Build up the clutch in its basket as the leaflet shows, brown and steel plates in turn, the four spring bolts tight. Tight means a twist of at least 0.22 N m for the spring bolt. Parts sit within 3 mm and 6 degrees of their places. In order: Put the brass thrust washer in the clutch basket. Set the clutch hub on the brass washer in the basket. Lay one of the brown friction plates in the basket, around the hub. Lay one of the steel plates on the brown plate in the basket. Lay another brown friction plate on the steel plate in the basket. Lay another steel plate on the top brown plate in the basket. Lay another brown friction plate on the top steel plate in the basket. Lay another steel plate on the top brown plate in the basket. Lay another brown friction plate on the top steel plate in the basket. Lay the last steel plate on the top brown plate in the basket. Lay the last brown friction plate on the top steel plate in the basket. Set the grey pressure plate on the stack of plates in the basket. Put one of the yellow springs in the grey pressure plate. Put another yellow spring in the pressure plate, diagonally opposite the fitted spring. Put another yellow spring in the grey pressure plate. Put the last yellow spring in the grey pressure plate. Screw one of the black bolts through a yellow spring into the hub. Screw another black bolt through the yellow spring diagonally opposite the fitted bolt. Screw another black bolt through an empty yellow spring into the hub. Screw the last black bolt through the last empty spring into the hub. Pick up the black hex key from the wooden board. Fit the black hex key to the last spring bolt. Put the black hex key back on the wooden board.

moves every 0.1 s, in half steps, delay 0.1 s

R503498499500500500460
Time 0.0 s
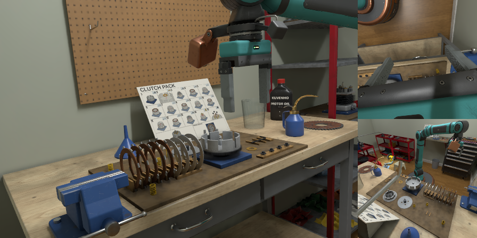C511 R530525401500600500425500434110

R507500512500500500460
R511506531500500500460
R517516562500502500465
R524524590
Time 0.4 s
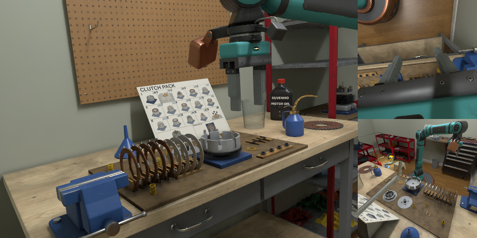C511 R531526403500600500425500434059

R527530611
R532534622500502500500
R531536626502504501500
R532536629
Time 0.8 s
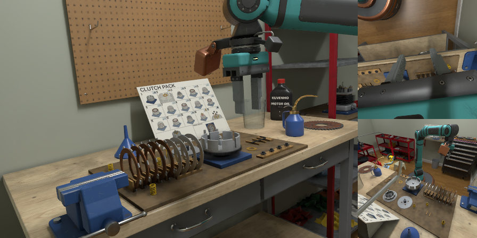C511 R536532424500600499424500435052

R532536629502504501500
R534536630
R534534630
R534536630502502501500
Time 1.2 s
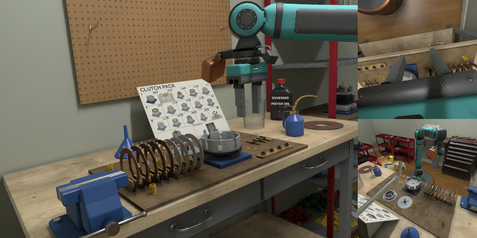C511 R540538442500600499423499436052

R531536631502504501500
R531536631
R531536631
R531536631503502499500
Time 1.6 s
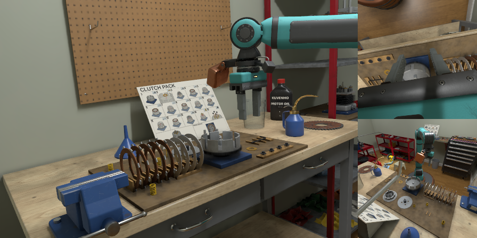C511 R545544464499600499422499438052

R531538631
R531536631503504499500
R532536629
R532536629
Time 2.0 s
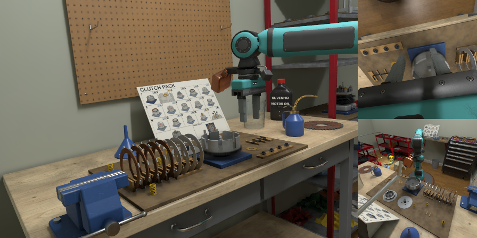C511 R550550485500600500421499439052

R532538629500502500500
R531538631500504500500
R532540629
R530544628503504499500
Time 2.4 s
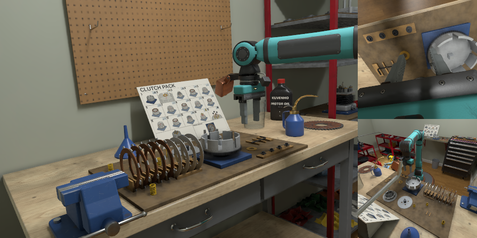C511 R556557506500600499420499440052

R526560606
R518584574
R510592543
R505582518
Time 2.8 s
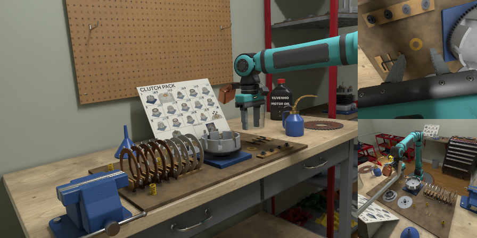C511 R560568523500600499419500441052

R503556507
hold
hold
R501500498
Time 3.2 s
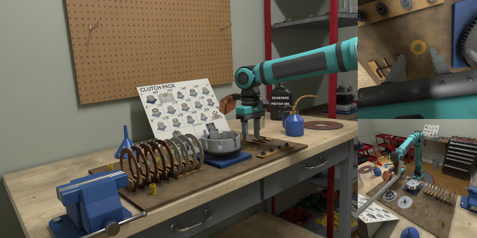C511 R560577524500600500419500441052

hold
R501498498
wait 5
R501496498
hold
R504496498
hold
hold
hold
